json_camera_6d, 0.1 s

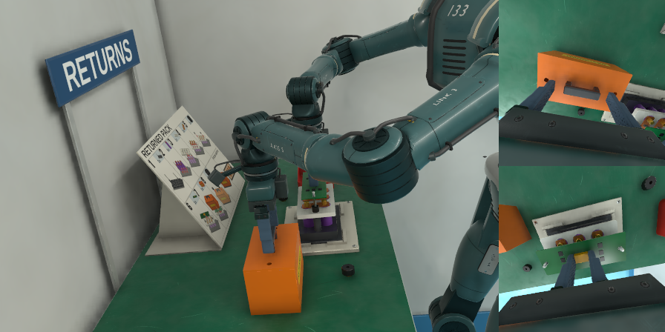R 149 29 1225, 15 93 34, 12 -36 93, 25. L 41 130 1019, 15 93 34, 13 -36 93, 96. Base. Camera 593, -15 -93 -34
{"right": {"position": [0.149, 0.029, 1.225], "rotation": [-0.982, 0.097, 0.163, 0.118, -0.360, 0.925], "gripper": 0.025}, "left": {"position": [0.041, 0.130, 1.019], "rotation": [-0.980, 0.098, 0.171, 0.125, -0.358, 0.925], "gripper": 0.096}, "base": [0.000, 0.000, 0.000]}

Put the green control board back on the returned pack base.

{"right": {"position": [0.150, 0.034, 1.227], "rotation": [-0.982, 0.096, 0.162, 0.118, -0.361, 0.925], "gripper": 0.017}, "left": {"position": [0.042, 0.135, 1.021], "rotation": [-0.980, 0.099, 0.171, 0.125, -0.358, 0.925], "gripper": 0.096}, "base": [0.000, 0.000, 0.000]}
